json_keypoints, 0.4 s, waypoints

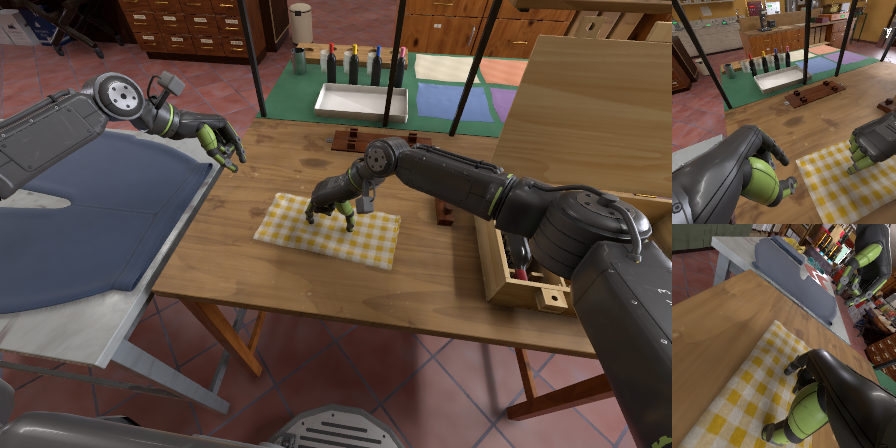R 525 87 18, 0 0 -100, 12 99 0, 52, tips 15 1 125, 15 92 126, 7 44 74, -10 40 66, -22 39 59. L 560 289 144, -13 -49 -86, -99 14 7, 8, tips 15 -30 124, 16 -63 125, 6 -43 74, -10 -40 66, -21 -39 60. Base. Head 8 50. Camera 100 13 533, 63 9 -77, 14 -99 0
{"right": {"points": [524.8, 87.5, 138.4, 520.2, 51.4, 18.5, 528.8, 123.0, 18.3], "thumb": [15.0, 0.7, 124.5], "index": [15.1, 92.1, 125.6], "middle": [6.6, 43.5, 74.1], "ring": [-9.8, 40.1, 65.9], "little": [-21.8, 39.2, 59.1]}, "left": {"points": [575.0, 347.0, 247.4, 546.1, 290.6, 144.5, 573.8, 286.8, 142.6], "thumb": [15.1, -30.4, 124.3], "index": [15.5, -63.3, 125.4], "middle": [5.8, -43.4, 74.1], "ring": [-9.6, -40.4, 66.0], "little": [-21.2, -39.3, 59.5]}, "base": [0.0, 0.0, 0.000], "head": [0.141, 0.873]}

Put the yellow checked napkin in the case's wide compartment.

{"right": {"points": [524.2, 87.9, 133.4, 519.6, 51.8, 13.5, 528.1, 123.3, 13.3], "thumb": [15.0, 0.8, 124.5], "index": [14.6, 92.1, 125.6], "ring": [-9.8, 40.1, 66.0], "little": [-21.6, 39.1, 59.2]}, "left": {"points": [574.9, 346.9, 247.4, 546.2, 290.5, 144.5, 573.6, 286.7, 142.6], "thumb": [15.5, -30.2, 124.4], "index": [15.3, -63.1, 125.3], "middle": [5.7, -43.4, 74.2], "ring": [-9.6, -40.4, 66.1], "little": [-21.0, -39.4, 59.5]}, "head": [0.142, 0.873]}
